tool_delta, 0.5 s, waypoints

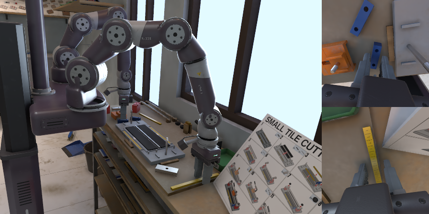R 172 470 709, 0 100 -1, 48 0 -88, 34. L -173 445 1195, -1 100 0, 18 0 -98, 22. Base. Camera 497, 2 30 95, 100 -6 0

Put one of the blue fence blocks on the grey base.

R500500500 L499501518500500500500 B500500500
